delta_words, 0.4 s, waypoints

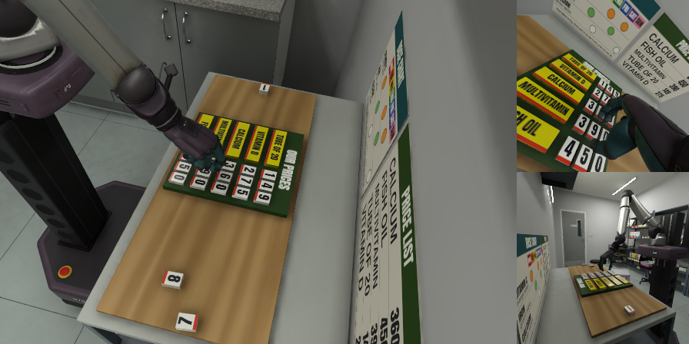R -84 613 493, 0 100 0, 97 0 -23, 39, tips 15 20 125, 24 74 125, 6 74 125, -9 40 66, -21 39 59. Base. Camera 682, 6 79 61, 100 -7 0

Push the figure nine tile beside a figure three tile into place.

R left 5 up 9 near 8 tipaway 1 ccw 1 open 21t500487500i500513500m500514500r500500500l500500500 B500500500
